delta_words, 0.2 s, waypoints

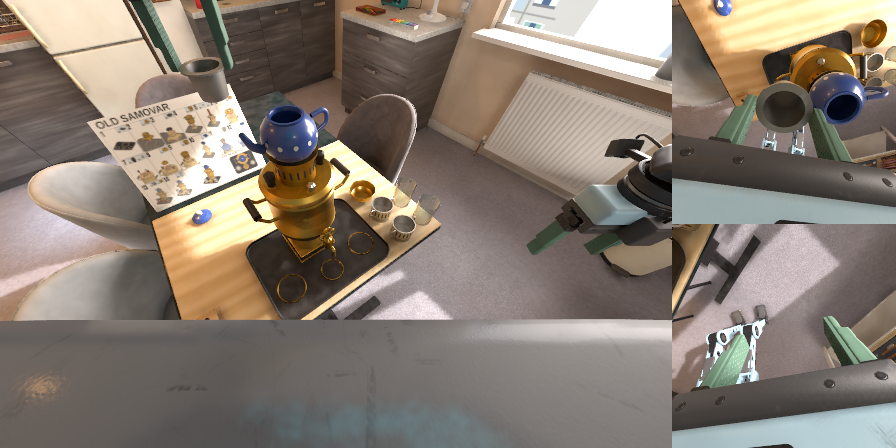R 383 325 187, 1 100 0, 100 -1 0, 88. L -194 123 376, 0 100 0, 99 0 11, 62. Base. Head 0 54. Camera 1377, 0 81 58, 100 0 0

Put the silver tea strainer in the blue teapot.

R right 0 L right 52 up 15 near 2 tipaway 0 close 10 B500500500
